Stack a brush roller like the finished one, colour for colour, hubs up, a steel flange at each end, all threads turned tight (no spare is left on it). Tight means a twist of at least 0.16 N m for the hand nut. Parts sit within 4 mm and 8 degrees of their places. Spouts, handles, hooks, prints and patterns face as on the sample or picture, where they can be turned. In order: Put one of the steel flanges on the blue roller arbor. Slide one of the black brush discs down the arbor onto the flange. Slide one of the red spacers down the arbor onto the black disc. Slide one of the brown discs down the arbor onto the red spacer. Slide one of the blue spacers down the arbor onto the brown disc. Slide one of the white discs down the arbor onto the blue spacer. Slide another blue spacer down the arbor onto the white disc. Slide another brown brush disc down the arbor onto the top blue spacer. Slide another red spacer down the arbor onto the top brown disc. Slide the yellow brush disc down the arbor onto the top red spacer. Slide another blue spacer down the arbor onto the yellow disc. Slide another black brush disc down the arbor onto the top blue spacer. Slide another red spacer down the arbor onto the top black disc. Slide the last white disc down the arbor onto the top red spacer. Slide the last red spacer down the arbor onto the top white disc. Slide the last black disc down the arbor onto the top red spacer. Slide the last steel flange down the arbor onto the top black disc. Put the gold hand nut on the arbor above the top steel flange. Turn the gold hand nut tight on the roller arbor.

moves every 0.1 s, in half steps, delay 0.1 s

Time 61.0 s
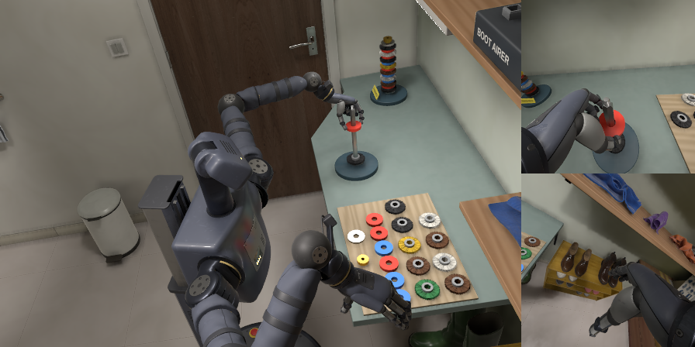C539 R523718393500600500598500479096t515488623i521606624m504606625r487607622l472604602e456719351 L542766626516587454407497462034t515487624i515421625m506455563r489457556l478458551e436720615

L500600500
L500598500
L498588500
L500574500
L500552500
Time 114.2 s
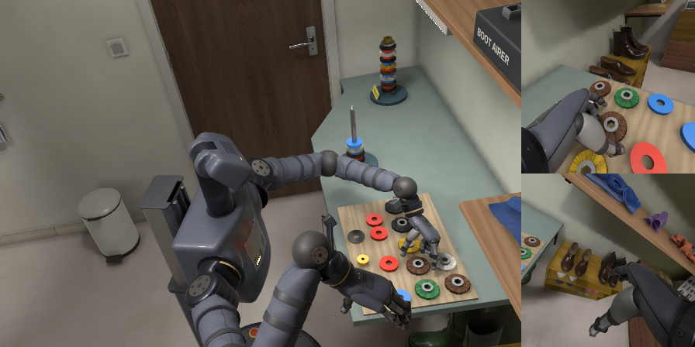C539 R523718393500600500598500479096t515488623i521606624m504606625r487607622l472604602e456720351 L571806493467587464422497563056t515501624i515405625m506457574r490460566l479461560e513772584

L500512500
L500504500i500504500
Lt499496500i500504500
Lt499496500i500505500
Lt500496500i500505500
Lt500496500i500505500
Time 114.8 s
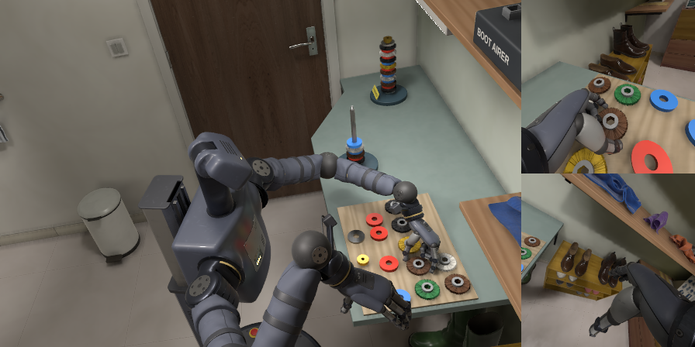C539 R523718393500600500598500479096t515488623i521606624m504606625r487607622l472604602e456720351 L571809493468587464422497563046t515494624i515410625m506457574r490460566l479461560e513774583

Lt500501500i500501500
Lt500496500i500505500m500500499
Lt501491500i501510500m500500497r500500497l500500498
Lt501487500i501513500l501500497
Lm500500497r500500497
Lt500487499i500514500m500500497r500500497l501499497
L500490500m500500497r500500497
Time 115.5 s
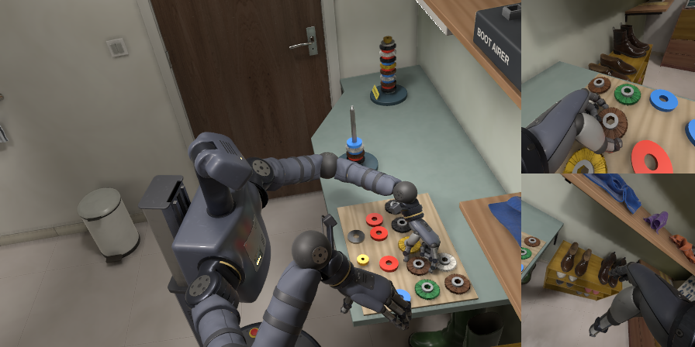C539 R523718393500600500598500479096t515488623i521606624m504606625r487607622l472604602e456720351 L571809493468587464422497563042t515492625i515412625m506457571r490460563l479461557e513774583

L500472500m500500497r500500497l500500498
L497446510500498500500m500500497r500500497l500500498
L494424524500494500500
L489420549500488500500m500500497r500499498l500499498
L483432575500484500500
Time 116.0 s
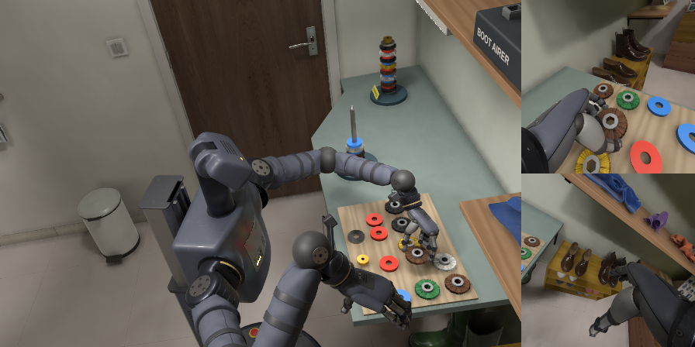C539 R523718393500600500598500479096t515488623i521606624m504606625r487607622l472604602e456720351 L570797497469588463420497560042t515492624i515413625m506456566r490460559l479460553e513770586

L477444590500480500500e447450573
L477448594500478500500m500499498r499499499l500499499
L477446594500478502500
L477448594500480502500
L477448594500480500500m500499499r500499499l500499499
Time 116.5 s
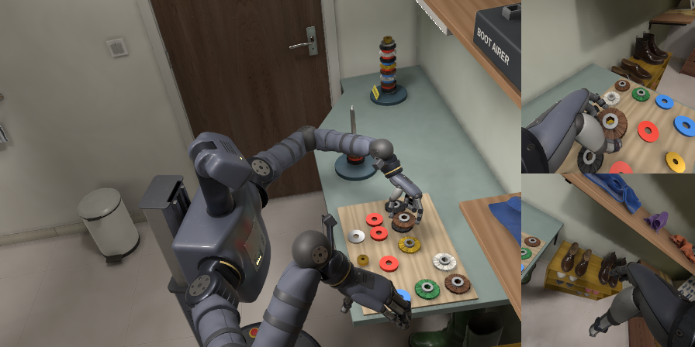C539 R523718393500600500598500479096t515488623i521606624m504606625r487607622l472604602e456720351 L565782521477588458410497544043t515492624i515413625m506456563r490459557l478459552e499757604

L477448594500480500500
L477448594500478500500
L479448594500478500500
L477448594500480502500
L477448592500480502500
